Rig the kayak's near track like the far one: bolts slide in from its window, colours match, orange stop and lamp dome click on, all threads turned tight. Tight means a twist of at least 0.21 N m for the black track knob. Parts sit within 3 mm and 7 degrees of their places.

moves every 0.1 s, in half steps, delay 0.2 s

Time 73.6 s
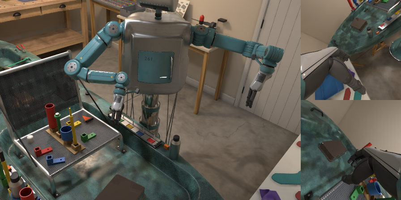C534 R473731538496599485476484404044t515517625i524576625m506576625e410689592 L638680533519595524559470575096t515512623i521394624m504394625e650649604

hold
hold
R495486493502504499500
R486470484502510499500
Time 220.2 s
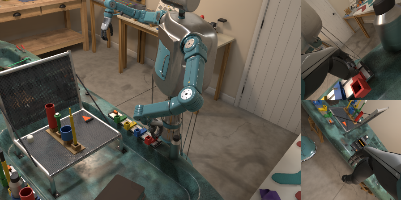C534 R440691727517595526447531421044t515517625i523576625m507576626e501664763 L525761547501600500418501443010t523464624i523442624m507437625e558675514

L491498513501544501500
Li500502500m499507498
hold
hold
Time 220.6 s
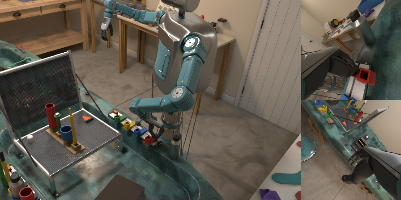C534 R440691727517595526447531421044t515517625i523576625m507576626e502664763 L524761547502600500401502489000t527455621i523443624m507439625e549677517

L492500512500496503500t490501500i499501499m500505497
L492500512500486503500t492509502i500495500m500500498
L493500510500450503500t490518504i501489501m500494500
L493500510500414503500t490520504i501488501m500492500
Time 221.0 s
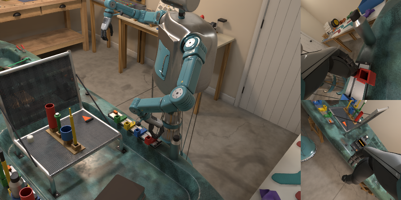C534 R440691727517595526447531421044t515517625i523576625m507576626e502664763 L525761547501600500401501485001t528456620i523442624m506438625e549677517

L492500509500396503500t488522504m500493501
L489502506499390501500t487521503
L495500503500390500500t485512500
L498500496499390501500t490507499e563464481
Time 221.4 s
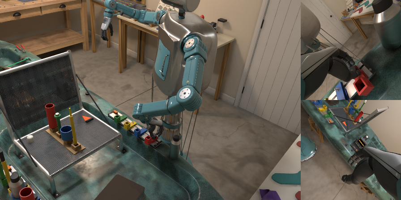C534 R440691728517595525447531421044t515517625i523576625m507576626e502664763 L524761549500600500427501432030t520475624i524431625m506431625e556675514

L500502494499390501500t494505500
L497502495500388500500t501498501i500502500m500503500
L498500496500388500500t505494501i500504501m500505500
L500498497500404500500t506492500i500504500m500505500
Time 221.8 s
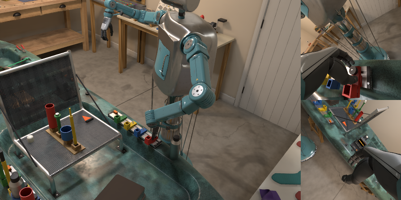C534 R440691728517595525447531421044t515517625i523576625m507576626e502664763 L523761549501600500509500400036t509482624i524431625m506431625e573666510

L501498499500480500500t504492500i500505500m500505500
L500500500501562501500t502493500i500506500m500501500
L500502500501602501500t501498500i500505500m500500499e448540507
L500500500500610500500t500500499
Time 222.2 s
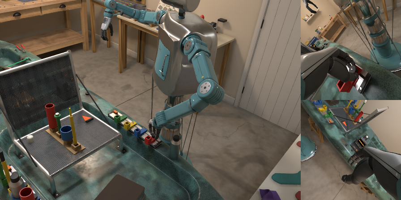C534 R440691728517595525447531421044t515517625i523576625m507576626e502664763 L524761549501600500525500403022t515473625i524437626m506435626e575664510

L497500500500612500500t498493498m500504499
L499500499500612500500t499487497i499504499m500507499
L497500500500612500500t499483496i499505498m500508498e430528518
L499500501500612500500t496485496m500506498
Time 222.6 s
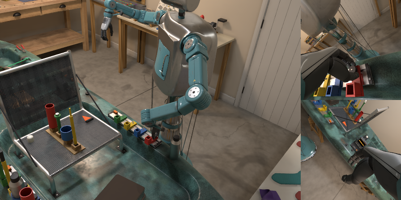C534 R440691728517595526447531421044t515517625i523576625m507576626e502664763 L524761548500600501447501415020t519473625i524439626m506436625e562673513

L497500503500612500500t494486496
L497498503499604501500t491487496m500506497
L496498507499566501500t489488496
L496498510500526500500
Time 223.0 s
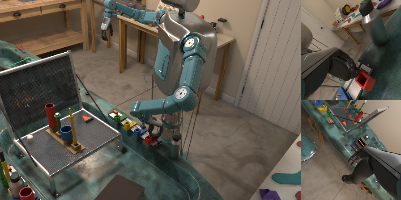C534 R440691727517595526447531421044t515517625i523576625m507576626e501664763 L524761547501600500402501479014t523468624i524441625m506437625e550677517

Lt487491497m500507497
hold
Lt493494498i500502499m500505498
L496498510501496501500t496498500i500501500m500502500
L496498510501488501500t499500500i500499500m500499500
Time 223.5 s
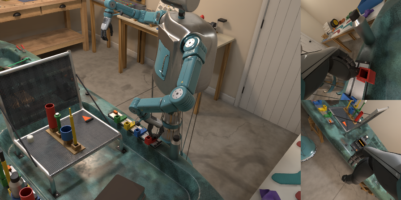C534 R440691727517595526447531421044t515517625i523576625m507576626e502664763 L524761547501600500401501489013t525467624i524441624m506437625e549678517

L498498509499456501500t499501500i500499500m500499500
L498500509499422501500t498502500i500498500m500498500
L497500506500406500500t498502500i499498500m500498500
L499500501500402500500t496504500i499495500m500496500e550476480
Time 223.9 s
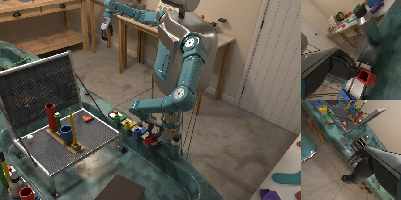C534 R440691728517595526447531421044t515517625i523576625m507576626e502664763 L524761548501600500405501467017t527469624i524439625m506435625e550677517

L500500500499402501500t492505500i499494500
L500500500499410501500t490505500i500494500
L500500500500442500500t490504500i500497500m500499500
Lt492503500m500499500
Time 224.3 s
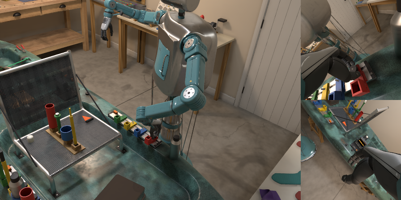C534 R440691728517595525447531421044t515517625i523576625m507576626e502664763 L523761549501600500457500410029t519476624i523431625m506431625e563672512

L499500499t496501500
Lt499498500i500502500m500503500
Lt501495500i500504500m500505500
Lt502495500m500505500
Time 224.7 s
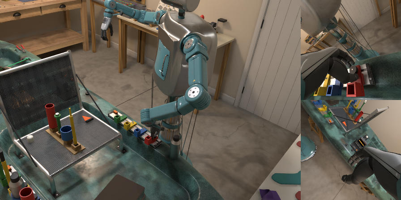C534 R440692728517595525447531421044t515517625i523576625m507576626e502664763 L523761549501600500466500406031t513477624i524431625m506431625e565671512

Lt502500500i500504500m500505500
Li500504500m500505500
Li500504500m500500499
Lt501495500i500501500m500503499
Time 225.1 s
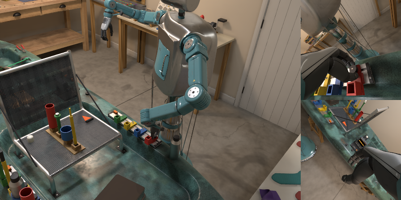C534 R440691728517595525447531421044t515517625i523576625m507576626e502664763 L523761549501600500466500406024t514475624i524435625m506436626e565671512

Lt502485496i499504498m500507497
Lt502480494i499507497m499510496
Lt502482495
L501500501500504500500t502482495i499509498m499510496
L501500501500524500500t503480494i499510498m500511496
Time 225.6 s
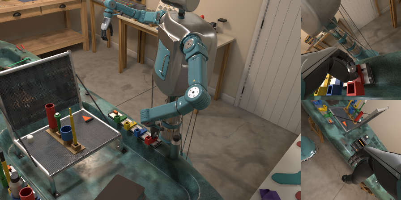C534 R440691728517595525447531421044t515517625i523576625m507576626e502664763 L523761549501600500465500406020t514472624i524437625m506437625e565671512

L500500500500548500500t503477493i498510497m500512495
L500500500500558500500
L501500499500560500500t500476492i498511496
L504500498500562500500t498475491
